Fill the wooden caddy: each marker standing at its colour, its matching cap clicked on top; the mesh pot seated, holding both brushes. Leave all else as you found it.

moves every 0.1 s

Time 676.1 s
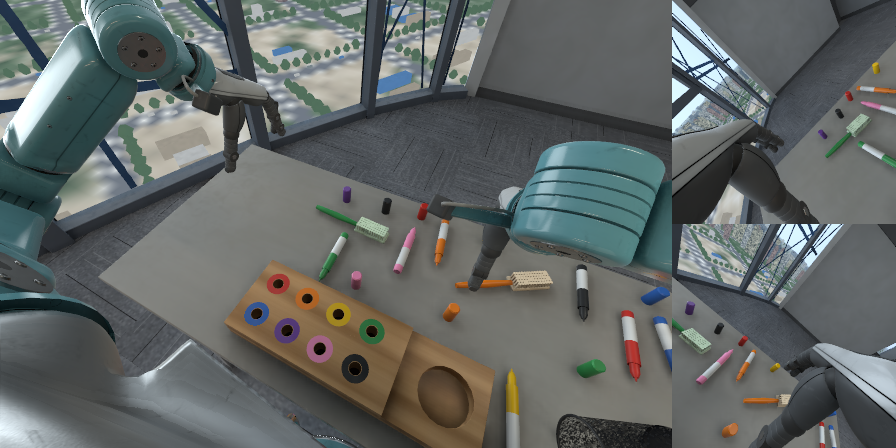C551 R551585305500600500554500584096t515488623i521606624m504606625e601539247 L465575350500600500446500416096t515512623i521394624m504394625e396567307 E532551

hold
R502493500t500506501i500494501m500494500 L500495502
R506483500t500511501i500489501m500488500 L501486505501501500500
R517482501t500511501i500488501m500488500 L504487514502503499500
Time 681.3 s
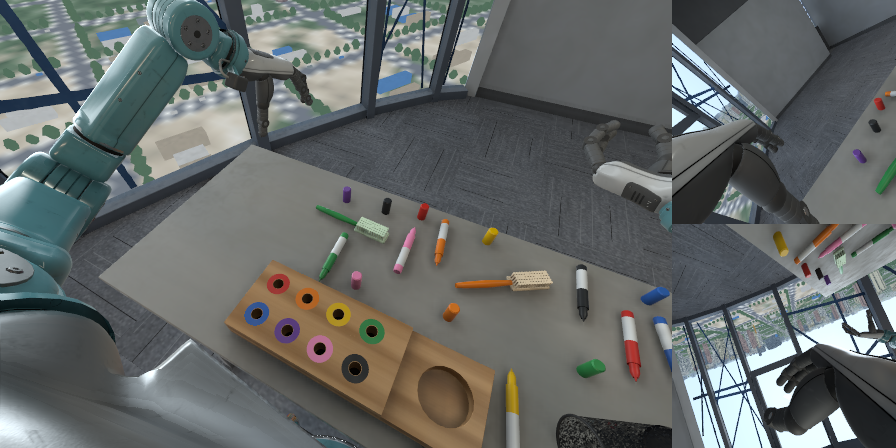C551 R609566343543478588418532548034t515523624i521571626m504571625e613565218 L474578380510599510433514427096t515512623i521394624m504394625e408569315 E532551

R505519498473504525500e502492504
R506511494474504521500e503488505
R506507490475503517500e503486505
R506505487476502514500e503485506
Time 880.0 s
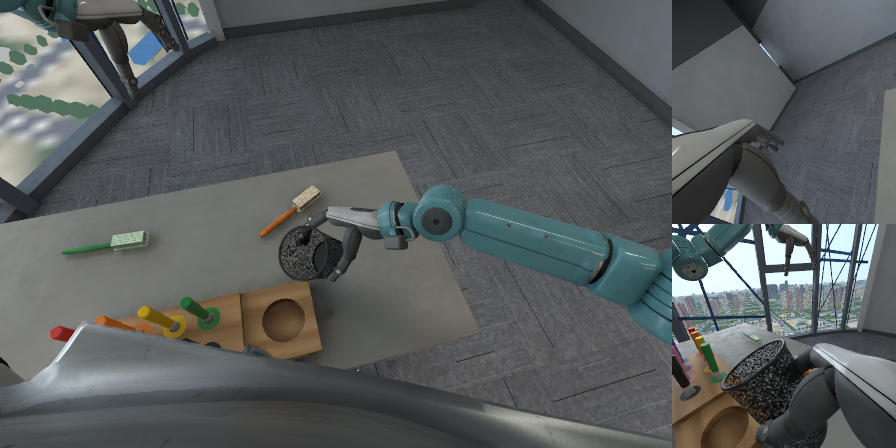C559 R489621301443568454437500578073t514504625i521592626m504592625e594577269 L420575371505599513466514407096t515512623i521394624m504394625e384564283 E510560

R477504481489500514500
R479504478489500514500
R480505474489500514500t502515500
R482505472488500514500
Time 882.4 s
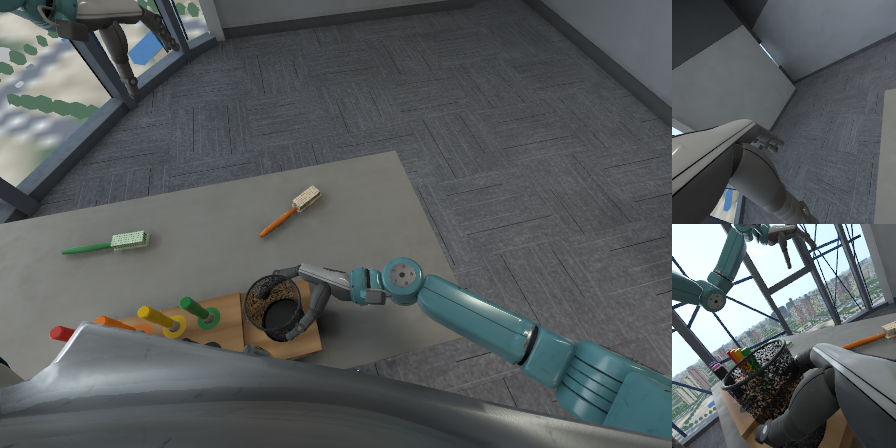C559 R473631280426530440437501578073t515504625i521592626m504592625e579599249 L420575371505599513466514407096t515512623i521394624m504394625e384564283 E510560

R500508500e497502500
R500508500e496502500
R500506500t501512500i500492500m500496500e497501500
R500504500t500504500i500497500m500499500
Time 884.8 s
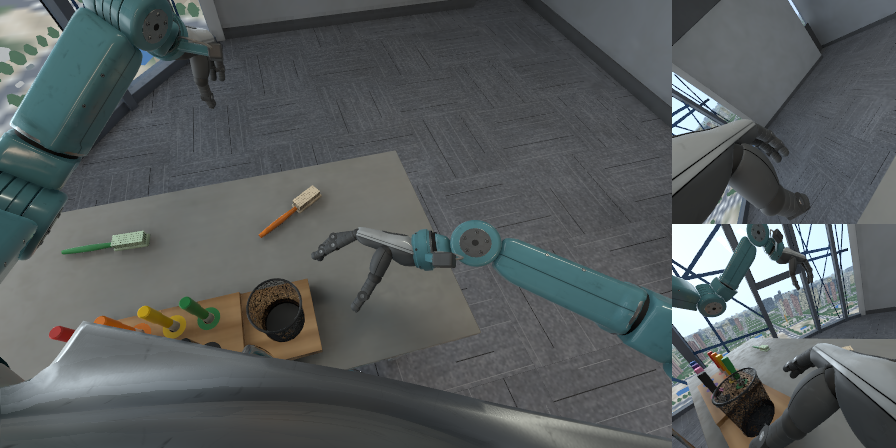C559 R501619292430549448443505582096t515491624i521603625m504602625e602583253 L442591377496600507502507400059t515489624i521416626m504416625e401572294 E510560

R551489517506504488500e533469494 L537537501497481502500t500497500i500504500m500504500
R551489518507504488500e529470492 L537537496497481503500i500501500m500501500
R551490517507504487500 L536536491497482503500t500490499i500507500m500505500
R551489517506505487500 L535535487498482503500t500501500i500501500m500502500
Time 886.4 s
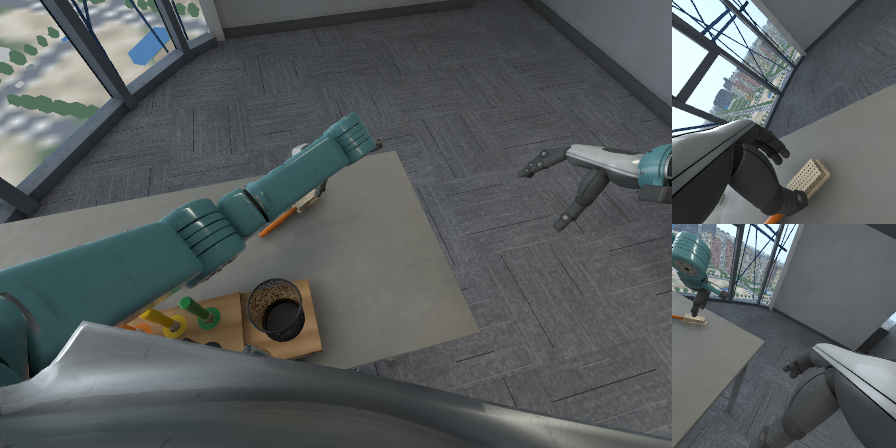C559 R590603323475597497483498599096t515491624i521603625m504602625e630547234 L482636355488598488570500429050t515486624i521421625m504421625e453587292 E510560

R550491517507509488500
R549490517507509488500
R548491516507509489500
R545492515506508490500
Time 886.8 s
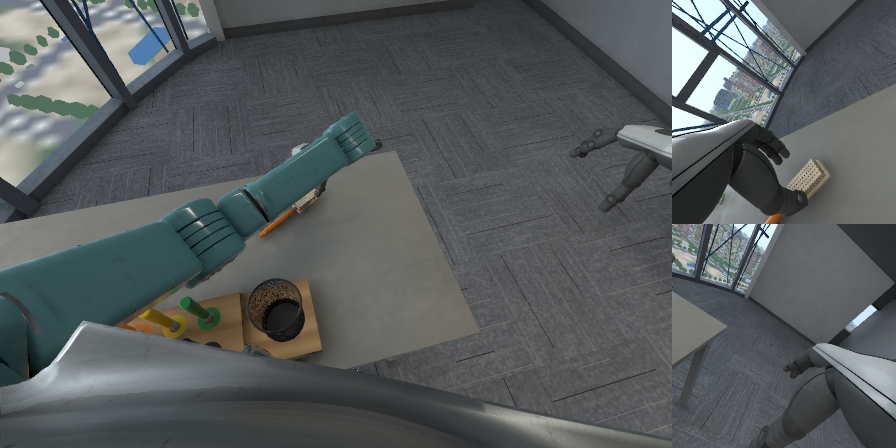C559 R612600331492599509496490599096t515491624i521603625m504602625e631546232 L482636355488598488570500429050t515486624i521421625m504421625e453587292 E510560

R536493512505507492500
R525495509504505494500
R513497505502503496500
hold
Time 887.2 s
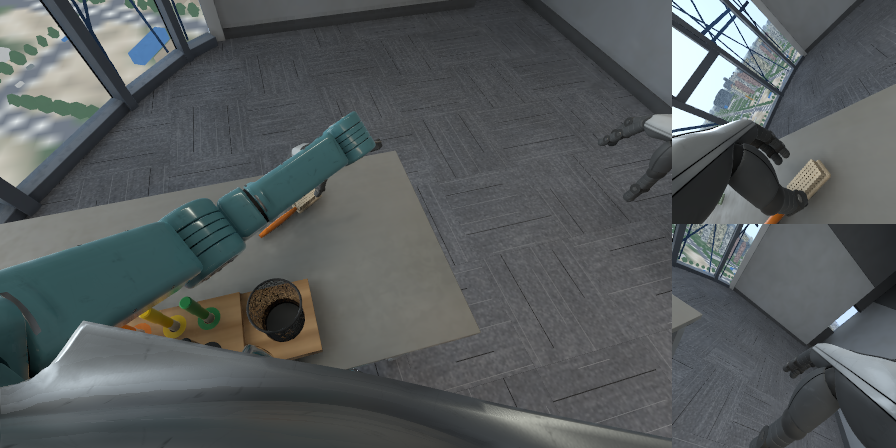C559 R621598334500599514501486599096t515491624i521603625m504602625e630545232 L482636355488598488570500429050t515486624i521421625m504421625e453587292 E510560

hold
hold
hold
L500509500
L500518500
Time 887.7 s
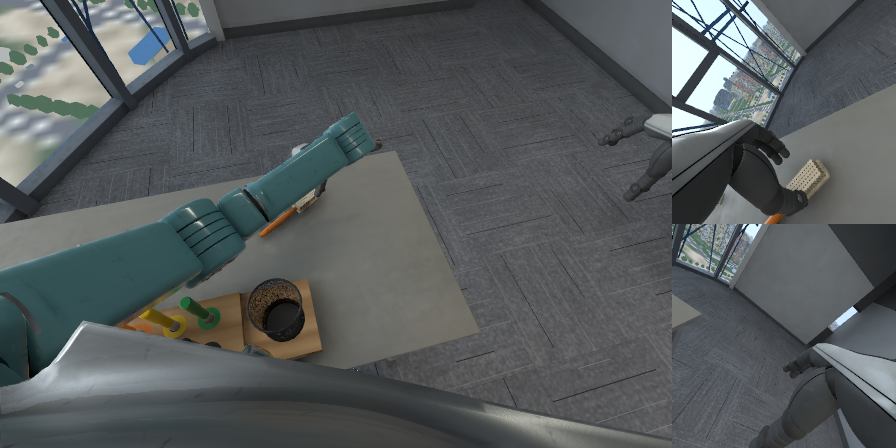C559 R621598334500599514501486599096t515491624i521603625m504602625e630545232 L482638355488598488570500429050t515486624i521421625m504421625e453587292 E510560

L500522500
L500521500
L500517500
L500511500
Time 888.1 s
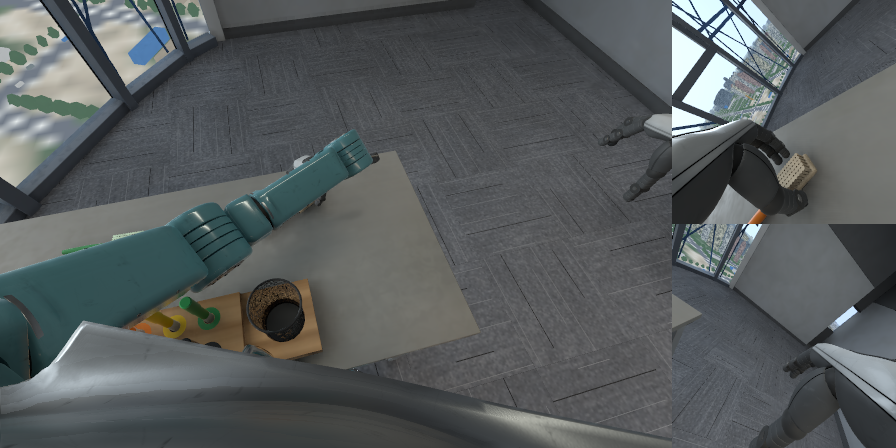C559 R621598334500599514501486599096t515491624i521603625m504602625e630545232 L482646355487598488571500429050t515486624i521421625m504421625e455588291 E510560

L501505500
hold
L500500500
Lt500496500i500503500m500502500
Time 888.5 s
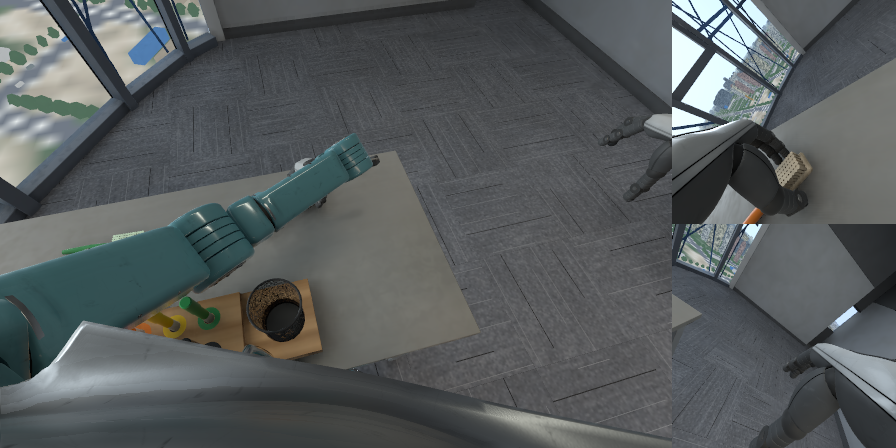C559 R621598334500599514501486599096t515491624i521603625m504602625e630545232 L482648355488598488570500429050t515486624i521421625m504421625e456588290 E510560

Lt500491500i500508500m500508500
Lt500487500i500512500m500512500
Lt500489500i500512500m500512500
Lt500491500i500506500m500505500
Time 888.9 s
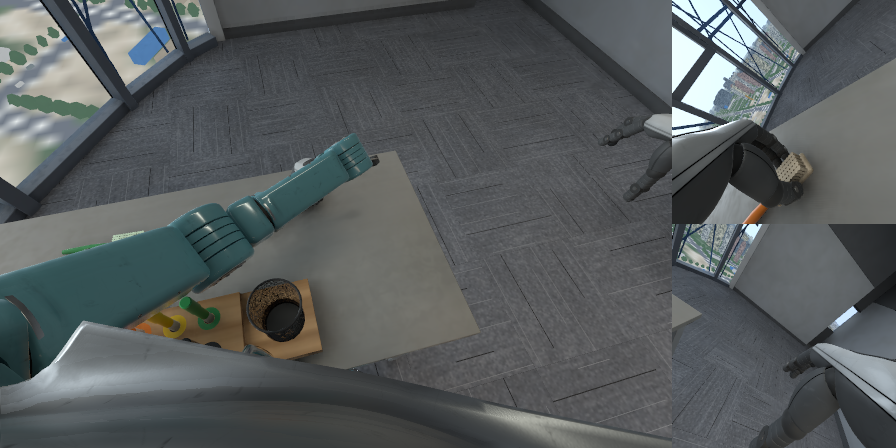C559 R621598334500599514501486599096t515491624i521603625m504602625e630545232 L482648355488598488570500429026t515474625i521433626m504433625e456588290 E510560

Lt500502500i500501500m500505500
Lt500496498i500504498m500501499
Lt501489497i500508498m500503499
Lt502483495i500510497m500503498
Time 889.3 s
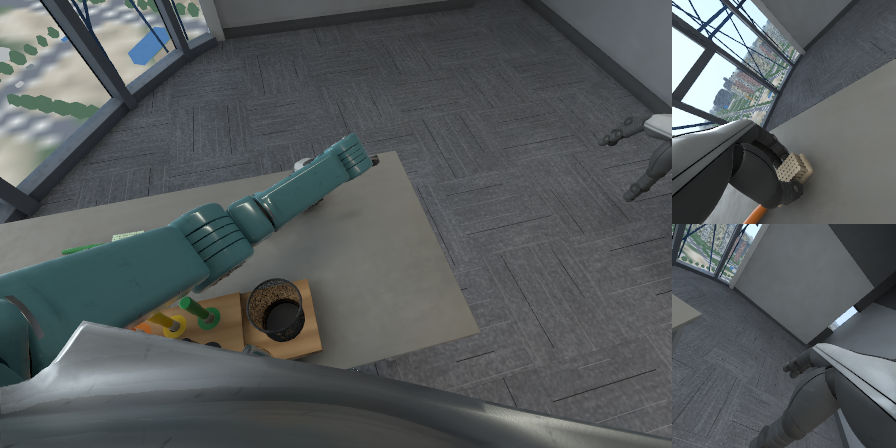C559 R621598334500599514501486599096t515491624i521603625m504602625e630545232 L482648355488598488570500429024t515474624i521435625m504434625e456588290 E510560

Lm500504498
Lt501485496m500505498
Li499510497
hold
L500499500
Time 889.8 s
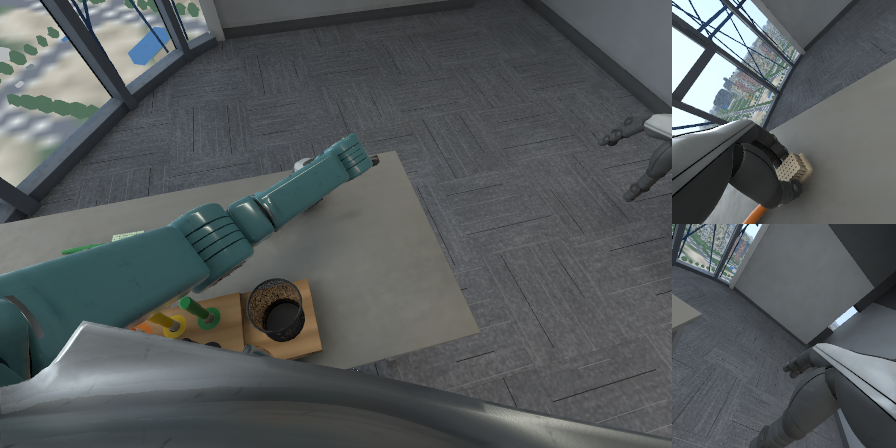C559 R621598334500599514501486599096t515491624i521603625m504602625e630545232 L482647355488598488570500429024t515473624i521435625m504434625e456588290 E510560

L499488500498501498500
L499475501497502496500e485500506
L499461501495503493500e481497509
L499452501494504492500
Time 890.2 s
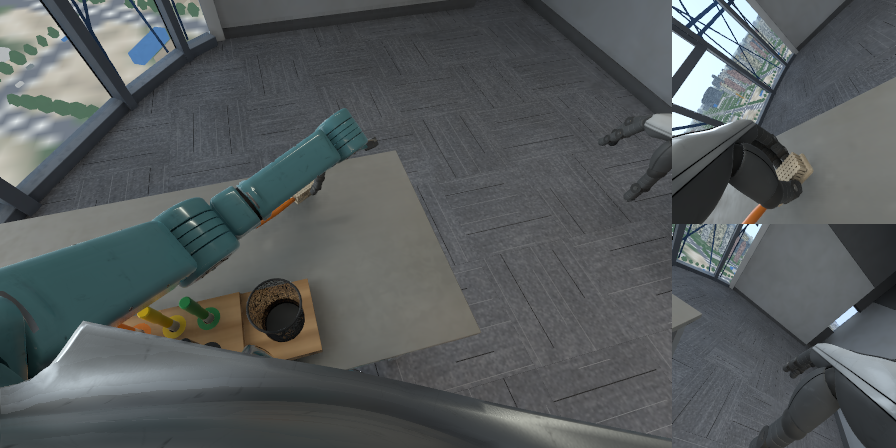C559 R621597334500599514501486599096t515491624i521603625m504602625e631545232 L482635355494598483568491427024t515473624i521435625m504434625e451587292 E510560

L499447501493504491500
L499447500492504490500
L500451499493505489500e480479521
L499456497493505490500e466466529
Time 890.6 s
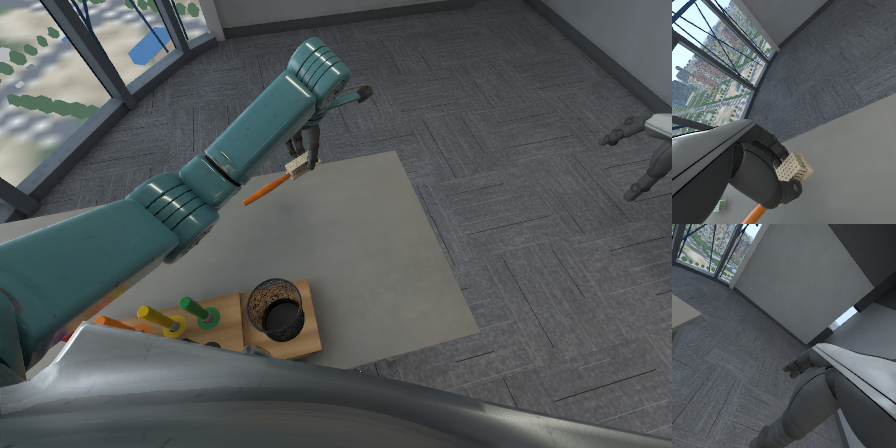C559 R621598334500599514501486599096t515491624i521603625m504602625e630545232 L482614355507596474560475424024t515473624i521435625m504434625e444582298 E510560

R500500500 L498459494492505489500e463461528
L499461491490506487500e468466520
L501464488490507486500e473475512
L502470485491507485500e476481507
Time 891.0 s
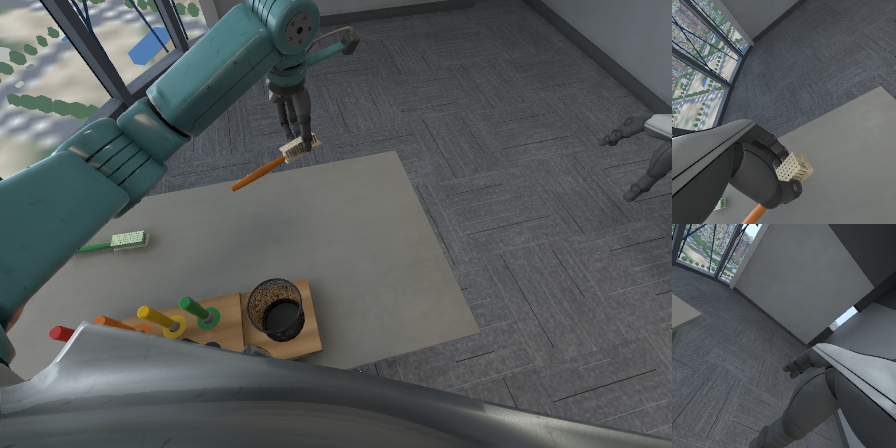C559 R621598334500599514501486599096t515491624i521603625m504602625e630545232 L483597350521589460546455423024t515473624i521435625m504434625e430568307 E510560

L502477483491507484500e476486503
L502483481491507484500e475489500
L502487480491508484500e475491498
L502489480492508484500e475492496
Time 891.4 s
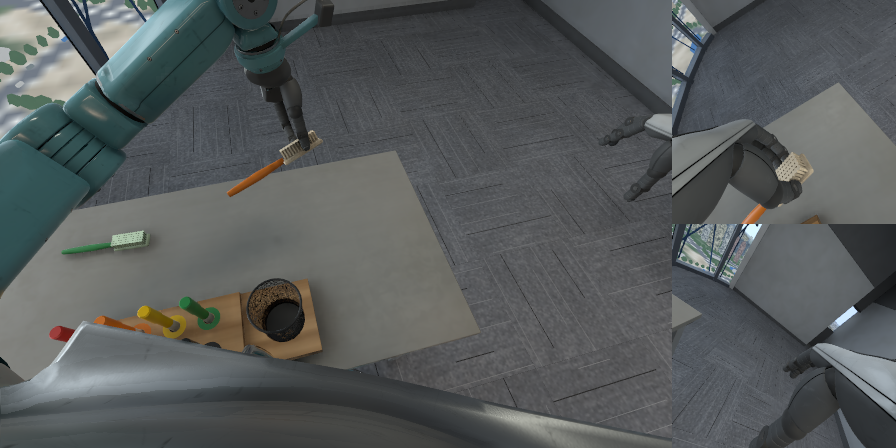C559 R621598334500599514501486599096t515491624i521603625m504602625e630545232 L484590341535577447524438426024t515473624i521435625m504434625e420563307 E510560

L502491479492508484500e474493494
L501492478493508484500e474495493
L500492478494508484500e476501490
L498493478495509484500
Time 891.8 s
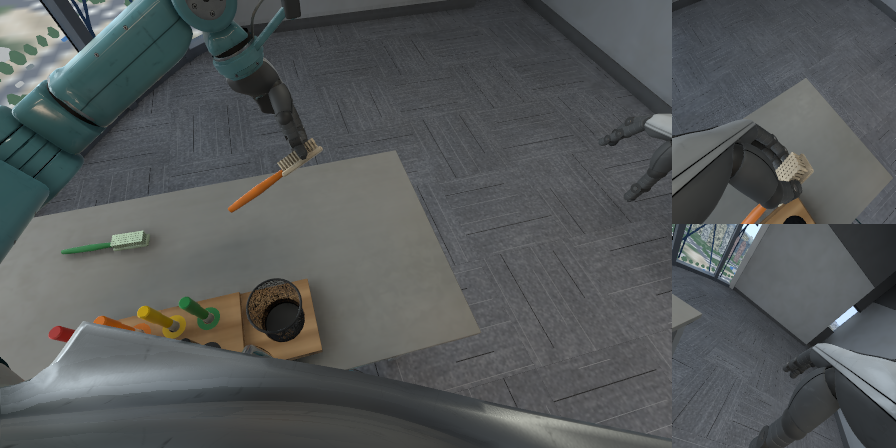C559 R621597334500599514501486599096t515491624i521603625m504602625e630545232 L485585331544563436500428430024t515473624i521435625m504434625e409562304 E510560

L497493477496509483500
L496494477497509483500
L496495477498509484500
L495496476498509484500
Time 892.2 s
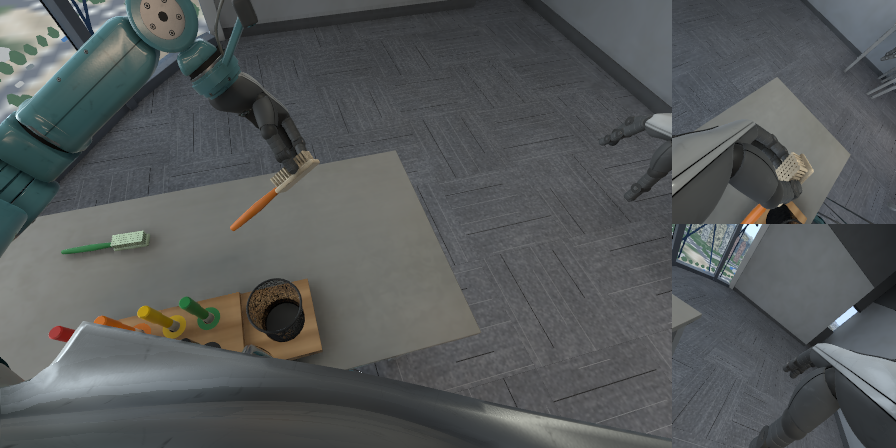C559 R621597334500599514501486599096t515491624i521603625m504602625e631545232 L483582320548549427473429435024t515473624i521435625m504434625e401567297 E510560

L495496476498509483500
L495496476499509483500e488517478
L495496476500509483500
L495495476501509484500
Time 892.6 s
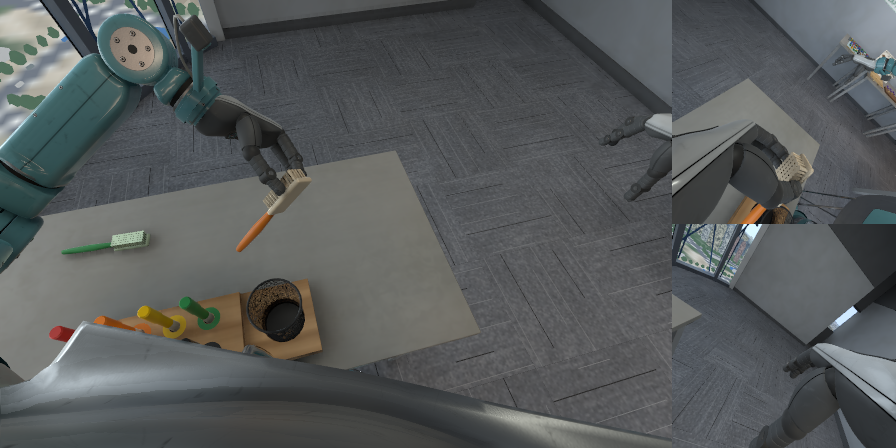C559 R621598334500599514501486599096t515491624i521603625m504602625e630545232 L481580310548536420448439440024t515473624i521435625m504434625e395573288 E510560

L495495476502510484500
L495495476504510484500
L495495476504510484500
L495495476504510485500
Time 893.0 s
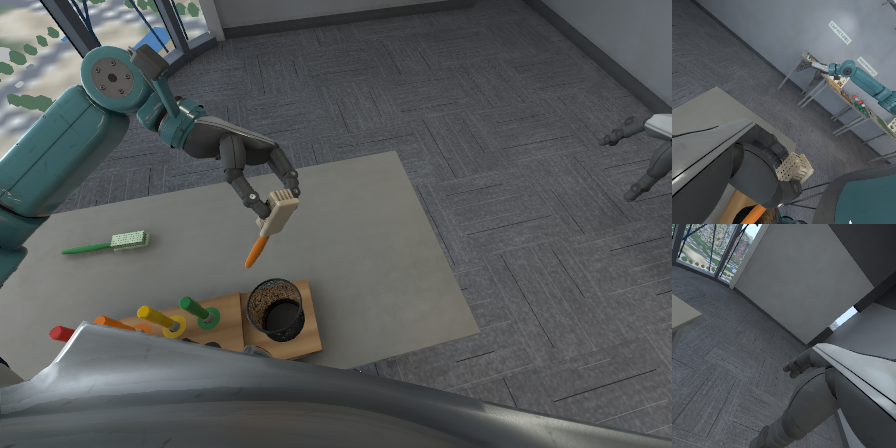C559 R621598334500599514501486599096t515491624i521603625m504602625e631545232 L479577299544530416428457447024t515473624i521435625m504434625e391577280 E510560

L495495476504510485500
L495495476505509484500
L495494475505509484500
L495494475504510485500
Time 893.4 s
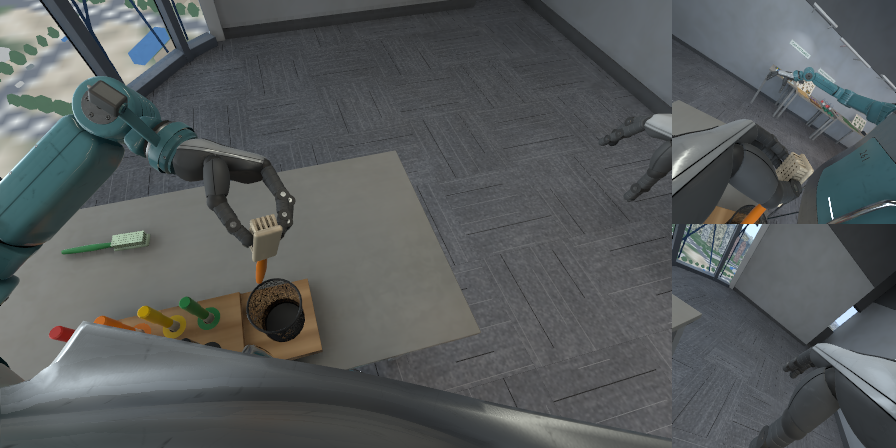C559 R621598334500599514501486599096t515491624i521603625m504602625e631545232 L476575289539527412413479455024t515473624i521435625m504434625e389581272 E510560

L496495476504510485500
L496495477504509485500
L496498481504508487500
L498505487503506491500
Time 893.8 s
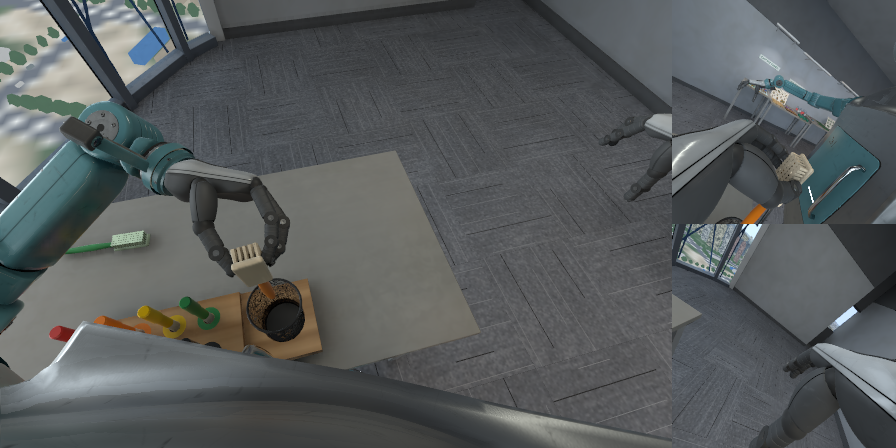C559 R621598334500599514501486599096t515491624i521603625m504602625e631545232 L474574280533525409406499466024t515473624i521435625m504434625e389585266 E510560

L499508492
L499505497500501499500
L500502499
hold
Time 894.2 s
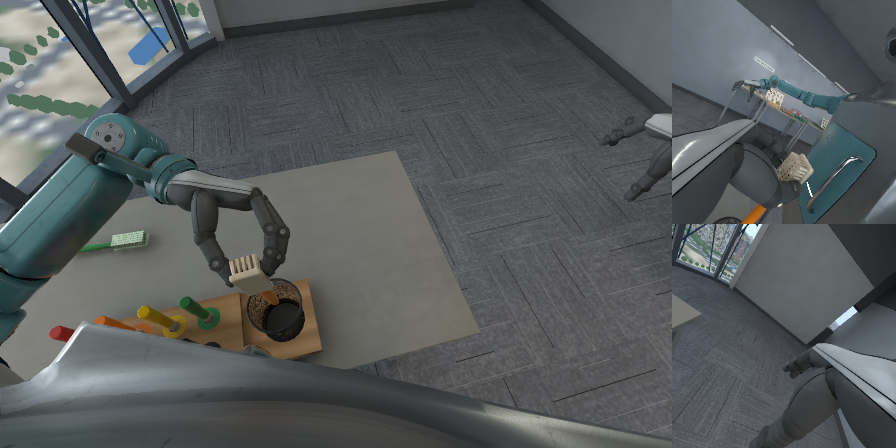C559 R621598334500599514501486599096t515491624i521603625m504602625e631545232 L474576278532525409406502467024t515473624i521435625m504434625e390586264 E510560

hold
L500505500497500499500t503486497m500506498
L500511500495500499500
L500520500
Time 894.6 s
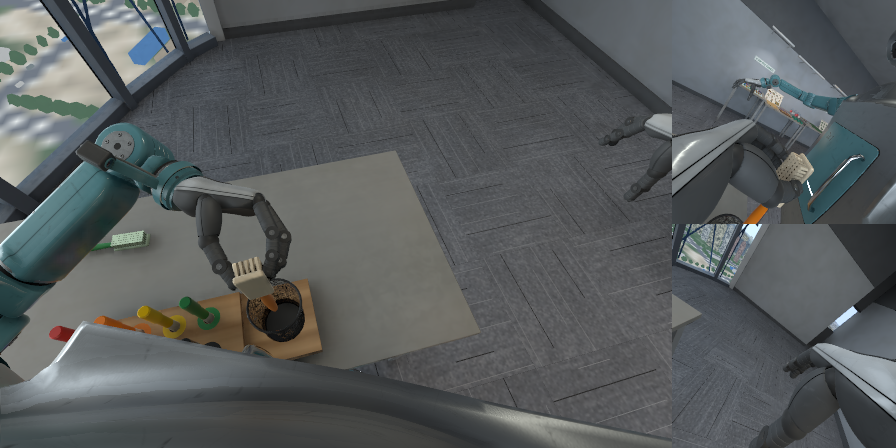C559 R621598334500599514501486599096t515491624i521603625m504602625e631545232 L474579278532521408406501467023t516473624i521435625m504435625e391588262 E510560

L500529499500500500500
L500537499503500500500
L500541498504500500500
L500540498504500500500t500485496
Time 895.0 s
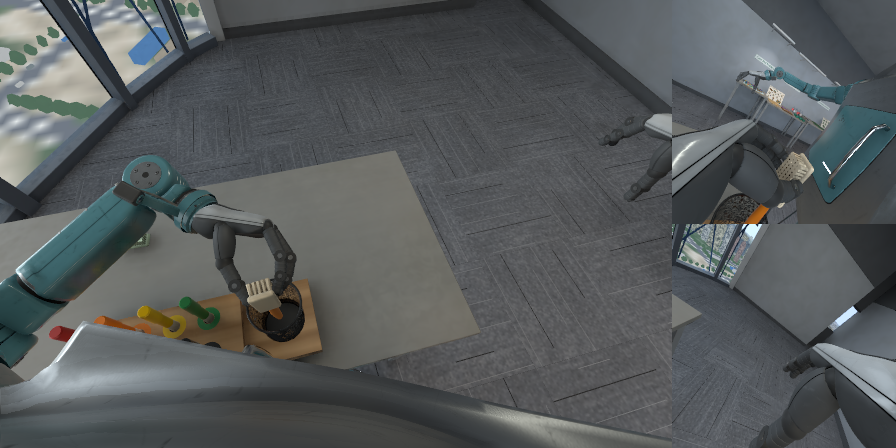C559 R621598334500599514501486599096t515491624i521603625m504602625e630545232 L474595277533524408406503467023t516473624i521435625m504435625e392591258 E510560

L500538499503501500500
L500532500
L500525500501500501500
L500518500
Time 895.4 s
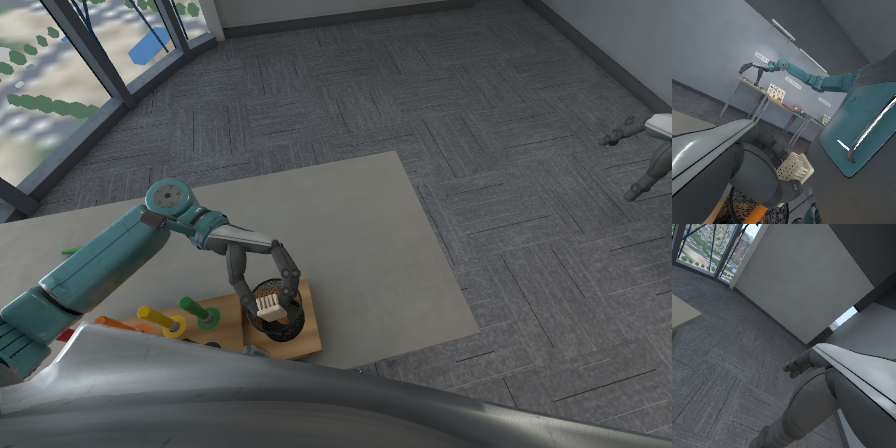C559 R621598334500599514501486599096t515491624i521603625m504602625e630545232 L474607277532526409405503468023t515473624i521435625m504435625e395593256 E510560

L500512500t501489497i500507498m500504498
L500506500t500496499i500502499m500501499
L500503500t500501500i500499500m500499500
Lt500501500i500499500m500499500
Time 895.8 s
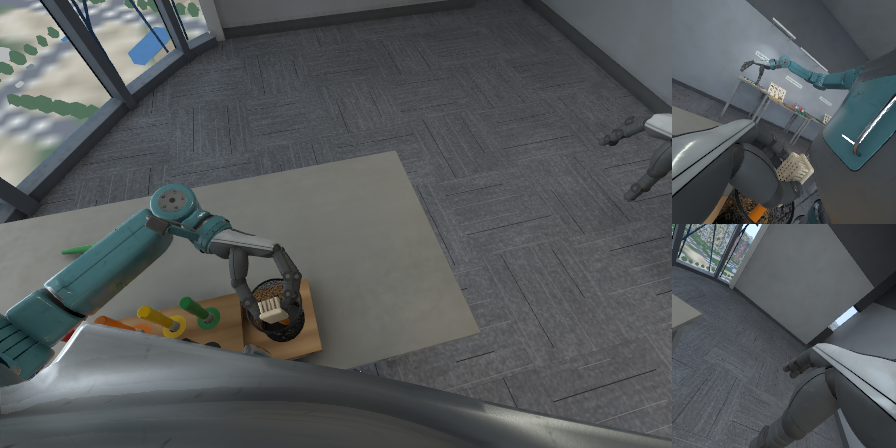C559 R621598334500599514501486599096t515491624i521603625m504602625e630545232 L474610277532526409405503468026t515475624i521434625m504433625e396594256 E510560

Lt500502500i500498500m500498500
Lt500502500i500498500m500498500
Lt500505500i500494500m500494500
Lt500506500i500493500m500493500
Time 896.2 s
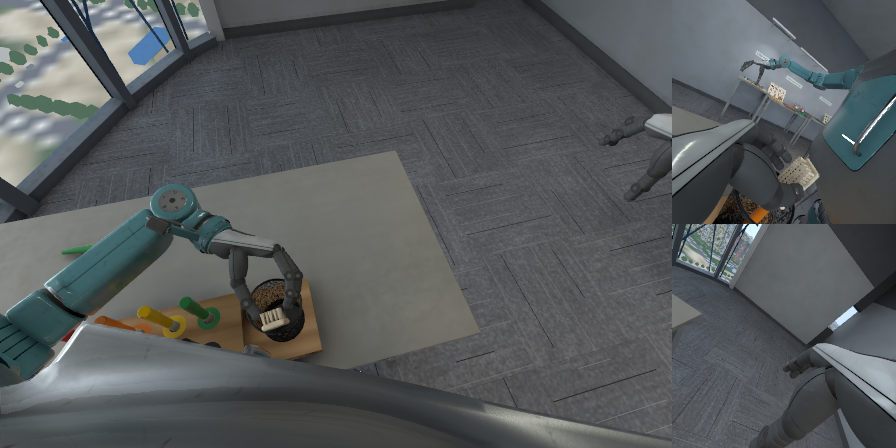C559 R621598334500599514501486599096t515491624i521603625m504602625e630545232 L474610277532526409405503468034t515478624i521429625m504429625e396594256 E510560

hold
hold
L496491507501499501500t500502500i500498500m500498500
L490485513502497504500t500504500i500495500m500495500
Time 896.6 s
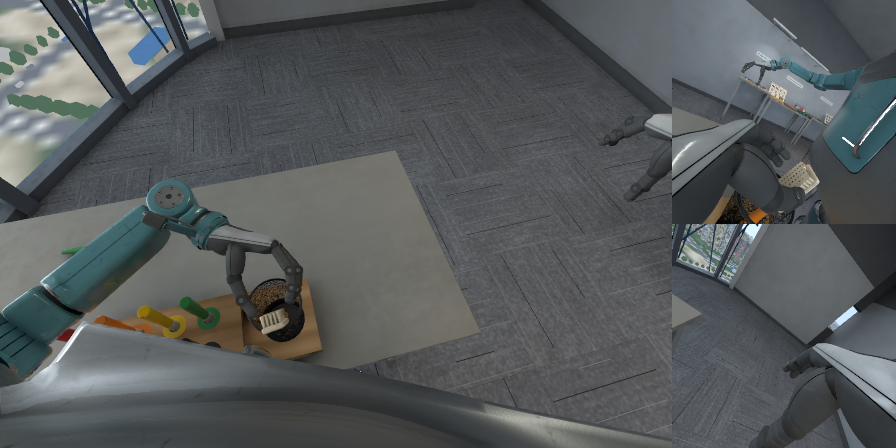C559 R621598334500599514501486599096t515491624i521603625m504602625e630545232 L473608279533527410406502466043t515482624i521424625m504424625e395594256 E510560

L482489515505495508500t500504500
L476498514506493511500
L473504513507491513500
L473507513508490514500
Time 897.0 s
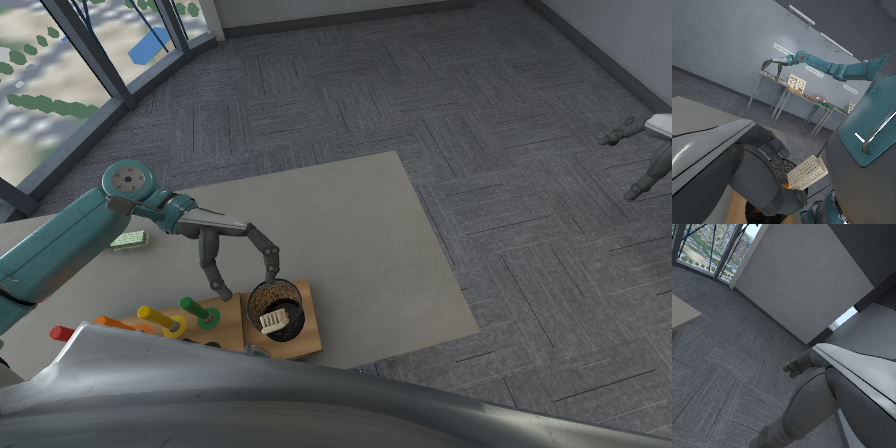C559 R621598334500599514501486599096t515491624i521603625m504602625e631545232 L463608286537541417411490456050t515485624i521421625m504420625e387586256 E510560

L473507513508491514500
L473507512508491514500
L473507512508491514500
L473507512508491514500
